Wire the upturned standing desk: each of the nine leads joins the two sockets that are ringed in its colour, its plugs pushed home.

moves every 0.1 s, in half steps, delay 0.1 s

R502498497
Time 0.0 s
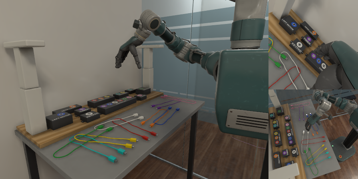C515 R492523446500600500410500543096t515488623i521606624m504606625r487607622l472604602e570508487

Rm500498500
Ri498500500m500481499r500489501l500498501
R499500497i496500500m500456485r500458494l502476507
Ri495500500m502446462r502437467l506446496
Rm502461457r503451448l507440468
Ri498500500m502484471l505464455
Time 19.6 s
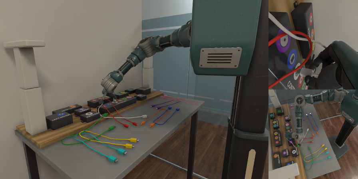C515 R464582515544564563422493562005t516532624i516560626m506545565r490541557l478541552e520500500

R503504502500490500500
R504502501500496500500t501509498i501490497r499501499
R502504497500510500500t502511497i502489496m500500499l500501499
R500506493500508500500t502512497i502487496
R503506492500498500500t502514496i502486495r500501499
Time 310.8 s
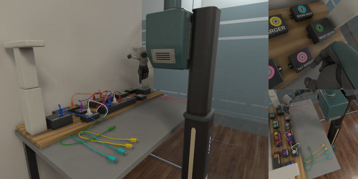C515 R512562556490597477514524596011t515528624i515566626m507543574r490540566l478539559e596524546

R597498553512542501500
R591496548513540499500
R581496544514538500500e520314509
R577496544516538501500e495314507
R580498546520540502500
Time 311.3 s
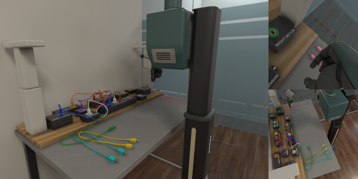C515 R537563570483598491549516586011t515528624i515566626m507543574r490540566l478539559e612490546

R578502545523540502500
R570520539523536502500
R559548531522532500500
R543580522519524501500
R524604512512514501500
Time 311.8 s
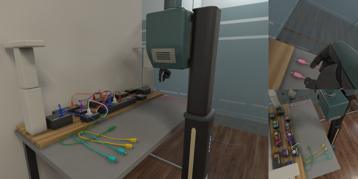C515 R555567582482597516575503566011t515528624i515566626m507543574r490540566l478539559e611473546

R513602502506506499500
R505580496503502499500
R502548494
R501520496
hold
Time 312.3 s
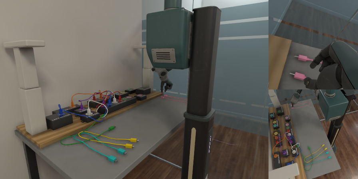C515 R559588584483596522579500561011t515528624i515566626m507543574r490540566l478539559e613497545

hold
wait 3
R497498498
hold
hold
hold
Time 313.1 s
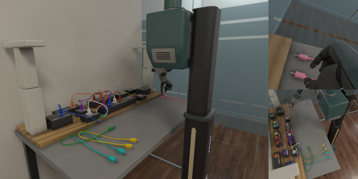C515 R558590584483596522579500561011t515528624i515566626m507543574r490540566l478539559e613498545

R502512501512496511500
R503524502522490520500
R504524498521488519500
R501516496515492513500e510508492
R499514497512494511500e520524482
